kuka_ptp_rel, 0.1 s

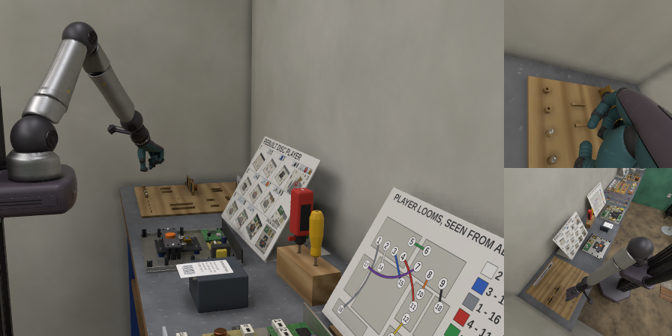R joints -59 43 -7 96 66 3 -64, 398 487 922, 4 2 -100, 59 81 4, 8, tips 17 31 106, 18 64 108, 6 44 74, -10 40 66, -21 39 59. Torso joints 718. Base. Camera 216 -1545 1368, 27 94 -21, 96 -27 1

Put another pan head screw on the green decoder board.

PTP_REL {A1 0.61, A2 1.90, A3 1.70, A4 -1.16, A5 -0.04, A6 -1.92, A7 0.53}
GRIP(8.3)
